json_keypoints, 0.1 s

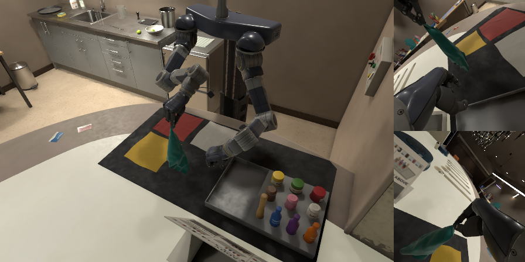R 536 160 318, 30 -9 -95, 95 8 30, 0, tips 13 40 125, 17 50 125, 7 45 63, -10 43 56, -22 42 51. L 478 349 158, 1 -1 -100, -40 92 -2, 23, tips 15 -20 124, 15 -73 125, 6 -44 74, -10 -41 66, -21 -39 60. Base. Camera 1011 797 989, -51 -53 -67, -69 72 -4
{"right": {"points": [499.8, 170.4, 431.5, 526.6, 158.8, 314.7, 545.6, 160.4, 320.6], "thumb": [13.1, 40.2, 124.9], "index": [16.8, 50.1, 125.2], "middle": [6.6, 44.9, 62.7], "ring": [-10.2, 43.0, 55.9], "little": [-22.0, 41.9, 50.6]}, "left": {"points": [476.4, 351.1, 278.3, 469.1, 369.1, 157.9, 486.3, 329.6, 158.7], "thumb": [15.2, -20.3, 124.0], "index": [15.3, -73.0, 125.2], "middle": [6.5, -43.7, 74.0], "ring": [-9.8, -40.5, 65.6], "little": [-21.4, -38.9, 59.5]}, "base": [0.0, 0.0, 0.000]}

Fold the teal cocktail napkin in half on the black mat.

{"right": {"points": [506.9, 170.2, 434.2, 532.2, 158.4, 317.0, 551.2, 157.0, 323.0], "thumb": [17.6, 64.6, 114.5], "index": [21.3, 27.9, 115.0], "middle": [6.6, 44.7, 62.9], "ring": [-10.7, 43.3, 55.5], "little": [-21.6, 41.9, 50.5]}, "left": {"points": [476.3, 351.2, 278.3, 469.1, 369.1, 157.9, 486.2, 329.7, 158.7], "thumb": [15.2, -20.4, 124.0], "index": [15.3, -72.8, 125.2], "middle": [5.7, -44.0, 73.6], "ring": [-9.9, -40.6, 65.7], "little": [-21.2, -38.9, 59.5]}}
